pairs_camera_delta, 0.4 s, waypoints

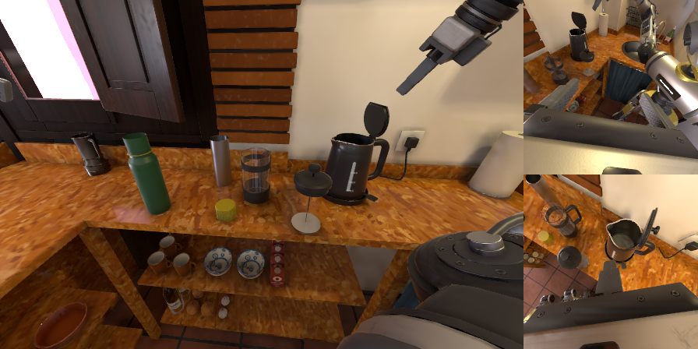R 309 -187 402, -23 47 85, 79 -42 44, 0. L -253 -53 136, 87 25 43, 23 56 -80, 110. Camera 417, 0 -86 -50

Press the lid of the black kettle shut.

R: position x=+82 y=-15 z=+107 rotation rx=+1.2 ry=+18.6 rz=+18.1 grip=+1 | L: position x=+0 y=+0 z=+0
